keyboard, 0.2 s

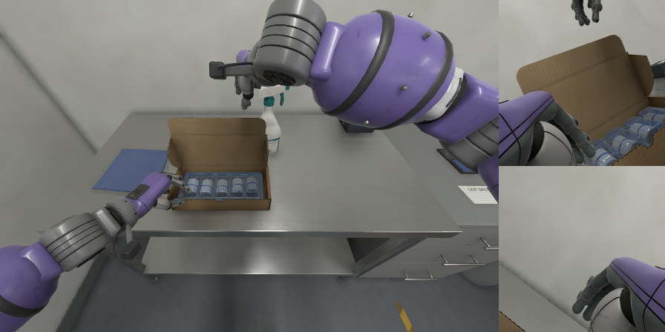R -13 202 408, -15 92 35, -14 -37 92, 27, tips 15 26 124, 23 68 126, 6 68 125, -10 40 66. L -175 410 282, 36 83 42, -22 52 -83, 6, tips 15 -33 124, 24 -54 126, 7 -55 126, -10 -40 66. Base. Head 0 47. Camera 499, 0 73 68, 100 0 0

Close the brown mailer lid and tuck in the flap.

R> a24 f18 e6 l3 x1 L> x6 thumb 0 -2 0 middle 0 2 0
